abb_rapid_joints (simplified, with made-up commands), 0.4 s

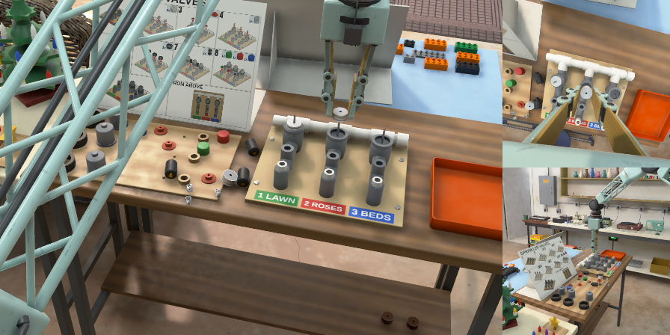R joints 41 55 74 0 51 -21, 748 -621 945, 0 0 -100, -35 -94 0, 31. Torso joints 177. Base. Camera -273 -190 1662, 75 -18 -63, -21 -98 3
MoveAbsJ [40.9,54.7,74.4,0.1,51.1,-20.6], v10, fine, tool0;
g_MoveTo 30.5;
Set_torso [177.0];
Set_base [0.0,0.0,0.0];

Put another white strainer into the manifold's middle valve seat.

MoveAbsJ [40.9,54.8,74.5,-0.1,50.6,-20.4], v10, fine, tool0;
g_MoveTo 28.0;
Set_base [0.1,0.2,0.0];
